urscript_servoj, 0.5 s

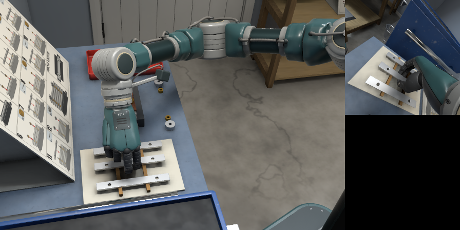R joints 47 60 -33 85 98 -83 -53, 541 -309 27, 1 0 -100, 39 92 1, 13, tips 15 33 124, 24 61 125, 6 61 125, -10 42 56, -22 42 51. Torso joints 555. Camera 825 211 782, -42 -56 -72, -82 57 5
servoj([0.8250, 1.0495, -0.5764, 1.4886, 1.7073, -1.4454, -0.9276])
rq_move(220)
set_thumb([0.015, 0.033, 0.124])
set_index([0.024, 0.061, 0.125])
set_middle([0.006, 0.061, 0.125])
set_ring([-0.010, 0.042, 0.056])
set_little([-0.022, 0.042, 0.051])
set_torso([0.555])

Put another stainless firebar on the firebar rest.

servoj([0.8197, 1.0498, -0.5762, 1.4896, 1.7062, -1.4405, -0.9288])
rq_move(207)
set_thumb([0.015, 0.030, 0.124])
set_index([0.024, 0.065, 0.125])
set_middle([0.006, 0.064, 0.126])
set_ring([-0.011, 0.042, 0.056])
set_little([-0.021, 0.041, 0.051])
